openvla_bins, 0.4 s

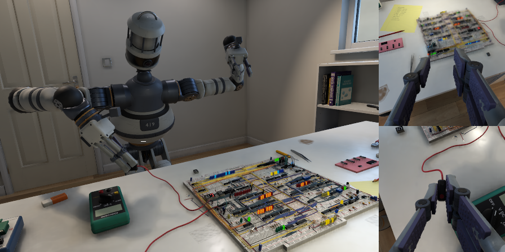R -170 100 669, 65 74 17, -3 25 -97, 11. L 217 -212 956, 12 75 -66, -99 9 -8, 35. Camera 339, -6 -97 -24

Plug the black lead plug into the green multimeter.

95 140 101 123 53 109 0 128 128 128 128 128 128 74
